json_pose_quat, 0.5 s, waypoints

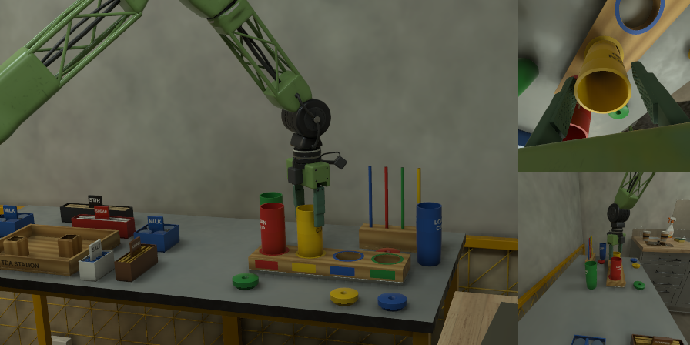R 910 33 122, 0 0 -100, 15 -99 0, 70. Base. Camera 192 -1573 675, 34 91 -24, 93 -36 -5
{"arm": {"position": [0.910, 0.033, 0.122], "rotation": [0.001, -0.997, -0.073, 0.000], "gripper": 0.070}, "base": [0.000, 0.000, 0.000]}

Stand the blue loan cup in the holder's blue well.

{"arm": {"position": [0.934, 0.024, 0.192], "gripper": 0.078}}
